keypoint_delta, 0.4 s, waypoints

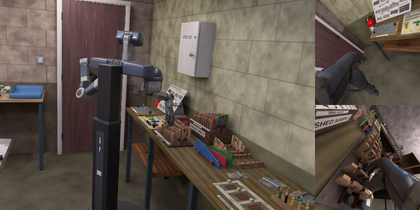R 137 641 2183, -18 97 -15, 29 -9 -95, 18, tips 15 31 125, 23 63 125, 7 63 126, -10 40 66, -22 39 59. L -536 422 2523, 0 100 -1, -44 -1 -90, 96, tips 15 12 123, 21 -106 124, 4 -106 125, -13 -107 122, -28 -104 102. Base. Camera 710, 2 22 98, 100 -7 0

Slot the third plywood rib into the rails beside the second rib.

R501483500498500503501500495t500500500i500500500m500501500r500500500l501500500 L500500500 B500500500
